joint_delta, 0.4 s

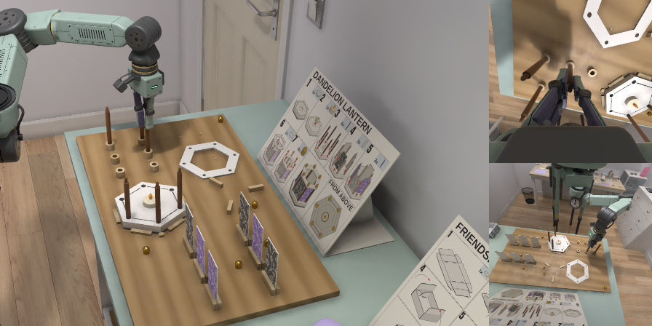R joints -63 104 73 119 70 97 121, 623 5 133, 0 0 -100, 0 -100 0, 9. Torso joints 608. Base. Camera -122 -1272 1054, 53 62 -58, 78 -62 5

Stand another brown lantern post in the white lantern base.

R504522464491464520490497
